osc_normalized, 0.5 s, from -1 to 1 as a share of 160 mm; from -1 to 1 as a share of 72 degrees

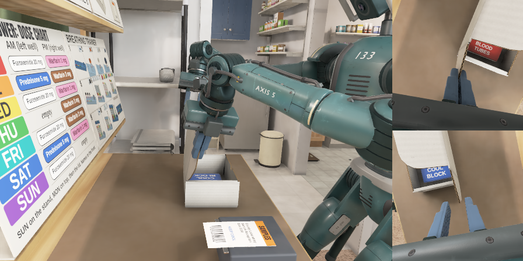R 533 -167 209, 15 34 -93, 99 -2 15, 26. L 536 140 170, 21 -33 -92, -97 -16 -17, 2. Base. Camera 596 795 387, -8 -97 -24, -100 7 3

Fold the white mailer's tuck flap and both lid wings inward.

[0.035, 0.069, -0.200, 0.002, -0.002, 0.001, 1.00, 0.000, 0.000, 0.000, 0.000, 0.000, 0.000, 1.00, 0.000, 0.000, 0.000]
